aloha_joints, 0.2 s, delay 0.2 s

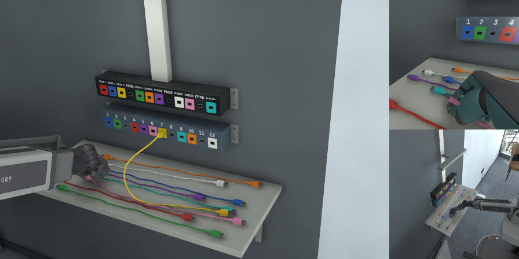R joints -2 67 53 52 -36 -21, 646 152 24, -2 59 -81, 100 2 -1, 0, tips 17 45 121, 15 67 122, 7 32 70, -8 29 63, -17 31 56. Torso joints 688. Base. Camera -254 -810 820, 76 45 -46, 49 -87 -5
[-0.039, 1.165, 0.053, 0.905, -0.623, -0.367, 0.00, 0.017, 0.045, 0.121, 0.015, 0.067, 0.122, 0.007, 0.032, 0.070, -0.008, 0.029, 0.063, -0.017, 0.031, 0.056, 0.688, 0.000, 0.000, 0.000]

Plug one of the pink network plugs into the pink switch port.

[-0.038, 1.164, 0.054, 0.904, -0.628, -0.370, 0.00, 0.017, 0.044, 0.121, 0.015, 0.070, 0.123, 0.007, 0.032, 0.069, -0.009, 0.029, 0.063, -0.016, 0.031, 0.056, 0.688, 0.000, 0.000, 0.000]
